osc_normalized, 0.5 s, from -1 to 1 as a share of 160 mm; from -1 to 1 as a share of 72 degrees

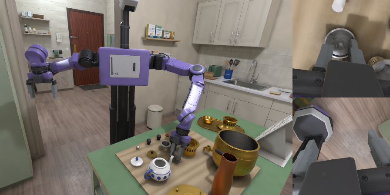R 320 -430 284, 0 0 -100, 0 -100 0, 94. L 558 241 34, 15 -20 -97, -80 -60 0, 30. Base. Camera 1160 -67 578, -92 20 -34, 19 98 6

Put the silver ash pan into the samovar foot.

[0.000, 0.000, 0.000, 0.000, 0.000, 0.000, -1.00, 0.001, 0.000, 0.072, 0.000, 0.000, 0.000, 1.00, 0.000, 0.000, 0.000]
